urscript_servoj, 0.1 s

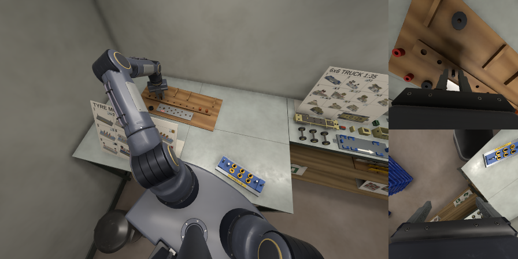R joints -16 -3 -39 97 -21 77 -4, 331 -429 1158, 1 0 -100, 29 96 0, 110. L joints 57 54 22 67 -41 52 -156, 437 582 824, -1 0 -100, 73 -69 0, 24. Torso joints 582. Base. Head 35 61. Camera 26 38 1577, 39 27 -88, 57 -82 0
servoj([-0.2742, -0.0522, -0.6893, 1.6943, -0.3595, 1.3469, -0.0639]) # right
rq_move(0) # right
servoj([0.9951, 0.9480, 0.3770, 1.1712, -0.7122, 0.9162, -2.7288]) # left
rq_move(200) # left
set_torso([0.582])
set_base([0.000, 0.000, 0.0000])
set_head([0.6032, 1.0729])

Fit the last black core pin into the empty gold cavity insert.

servoj([0.9947, 0.9475, 0.3762, 1.1731, -0.7131, 0.9139, -2.7274]) # left
set_base([0.000, 0.000, -0.0001])
set_head([0.6006, 1.0711])
